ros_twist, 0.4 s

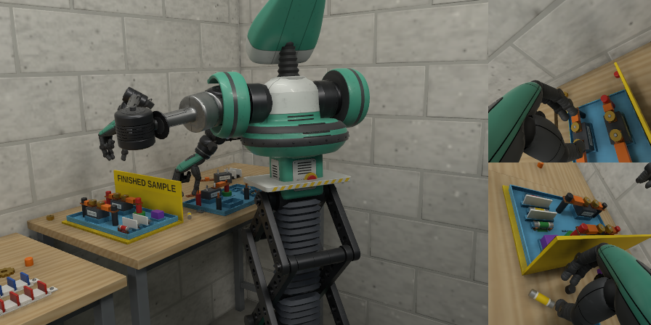R 235 282 89, 0 1 -100, 24 97 1, 27, tips 15 26 124, 24 68 126, 6 68 125, -10 40 66, -22 40 59. L 312 499 224, 0 0 -100, -71 -71 0, 36, tips 15 -21 125, 23 -72 126, 7 -72 126, -10 -40 66, -22 -39 59. Base. Camera -1257 651 502, 91 -36 -20, -37 -93 -3

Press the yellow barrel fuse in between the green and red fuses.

right_twist: {linear: {x: -0.002, y: -0.002, z: -0.024}, angular: {x: 0.00, y: 0.00, z: 0.00}}
right_gripper: {position: 0.027}
right_thumb: {thumb_x: 0.000, thumb_y: 0.000, thumb_z: 0.000}
right_index: {index_x: 0.000, index_y: 0.000, index_z: 0.000}
right_middle: {middle_x: 0.000, middle_y: 0.000, middle_z: 0.000}
right_ring: {ring_x: 0.000, ring_y: 0.000, ring_z: 0.000}
right_little: {little_x: 0.000, little_y: 0.000, little_z: 0.000}
left_twist: {linear: {x: 0.000, y: 0.000, z: 0.000}, angular: {x: 0.00, y: 0.00, z: 0.00}}
left_gripper: {position: 0.036}
left_thumb: {thumb_x: 0.000, thumb_y: 0.000, thumb_z: 0.000}
left_index: {index_x: 0.000, index_y: 0.000, index_z: 0.000}
left_middle: {middle_x: 0.000, middle_y: 0.000, middle_z: 0.000}
left_ring: {ring_x: 0.000, ring_y: 0.000, ring_z: 0.000}
left_little: {little_x: 0.000, little_y: 0.000, little_z: 0.000}
cmd_vel: {linear: {x: 0.000, y: 0.000}, angular: {z: 0.000}}
